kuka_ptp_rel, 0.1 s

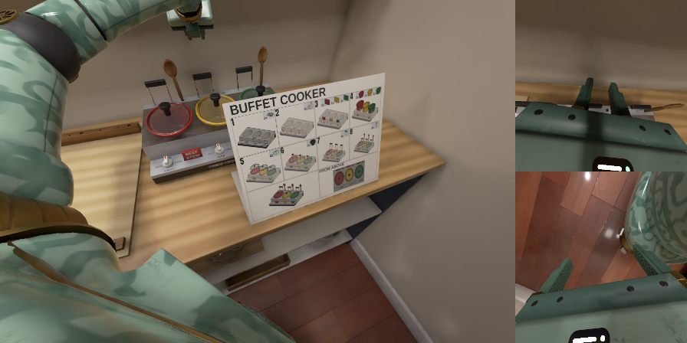R joints 30 32 -122 55 -134 22 -118, 83 -323 408, -26 0 -97, -1 100 0, 110. L joints 117 57 -96 72 77 -87 85, 667 559 1143, 58 54 -62, 68 -73 -1, 30. Torso joints 280. Base. Head 30 50. Camera 156 40 1310, 56 32 -77, 50 -87 0

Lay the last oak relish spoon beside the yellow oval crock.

R: PTP_REL {A1 0.04, A2 -0.13, A3 -0.21, A4 -0.33, A5 0.81, A6 -0.32, A7 -0.49}
L: PTP_REL {A1 0.01, A2 -0.22, A3 -0.02, A4 -0.07, A5 0.01, A6 -0.16, A7 0.14}
SET_base({forward -10.4, left 7.8, turn_left 2.73})
